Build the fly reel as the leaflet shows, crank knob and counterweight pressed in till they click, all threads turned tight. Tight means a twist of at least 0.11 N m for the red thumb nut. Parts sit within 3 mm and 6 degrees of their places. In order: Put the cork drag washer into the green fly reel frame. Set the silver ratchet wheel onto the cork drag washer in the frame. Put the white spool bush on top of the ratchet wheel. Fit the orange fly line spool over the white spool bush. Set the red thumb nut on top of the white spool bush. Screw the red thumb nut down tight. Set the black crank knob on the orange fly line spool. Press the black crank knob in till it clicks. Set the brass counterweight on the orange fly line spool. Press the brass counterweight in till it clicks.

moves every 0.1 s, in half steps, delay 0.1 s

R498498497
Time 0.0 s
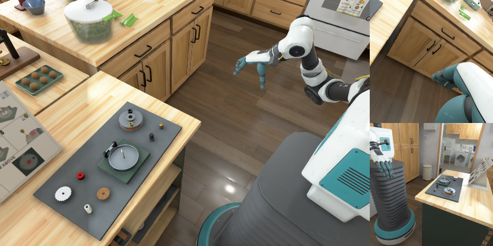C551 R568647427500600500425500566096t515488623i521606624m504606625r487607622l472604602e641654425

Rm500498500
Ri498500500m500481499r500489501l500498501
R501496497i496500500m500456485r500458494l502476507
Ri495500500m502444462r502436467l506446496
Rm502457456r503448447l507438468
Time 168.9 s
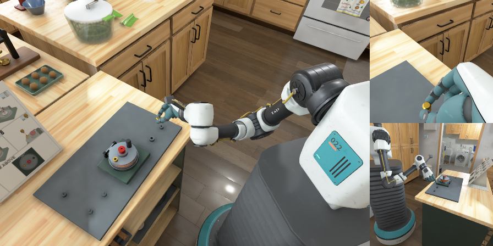C551 R483670393440580495491500600002t516535624i516559625m507545563r490543556l478542551e576679389

R469430421502478493500
R467438430502474493500
R466452441501468496500
R466472457500464500500
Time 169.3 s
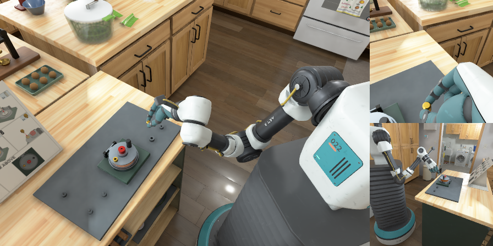C551 R476658378445582485473500596002t516535624i516559625m507545563r490543556l478542551e562678370

R468490471501464502500
R470498479499464502500
R470498479499462502500
R468498480499462502500
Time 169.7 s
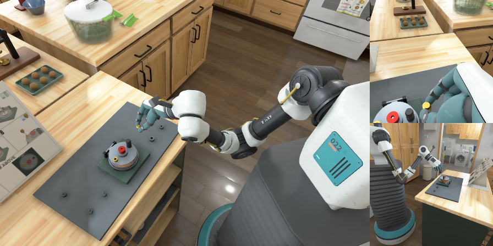C551 R470657372450582471449500586002t516535624i516559625m507545563r490543556l478542551e559677377

R467498478499462502500
R467498478498462501500
R467498478498462501500
R467498478499462502500
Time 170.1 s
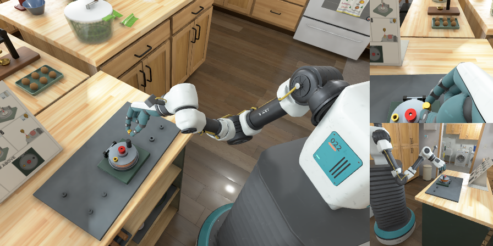C551 R463657368460581458428500569002t516535624i516559625m507545563r490543556l478542551e557673390

R467498478499462502500t500513495i502487495
R467496478499464502500
R468496480497466503500
R470500481496468501500
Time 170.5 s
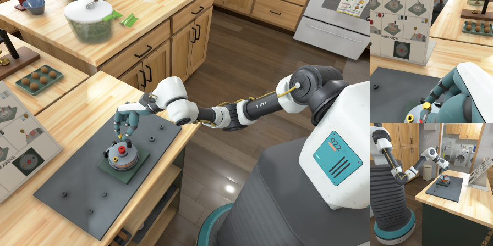C551 R456657363471580448412500548002t515535624i516558625m507545563r490543556l478542551e553668399

R473506484498472501500
R478518489499474502500
R481530493497478503500
R485540498494482502500
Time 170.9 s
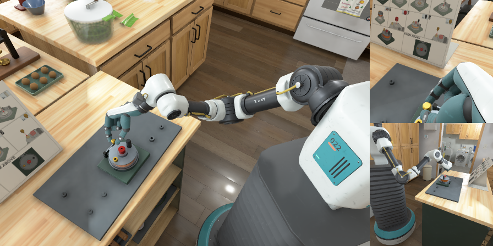C551 R451661361481579442405500531002t515535624i516558625m507545563r490543556l478542551e551665403

R487540497494484502500
R489536499496486501500
R492528500498490501500
R496514499
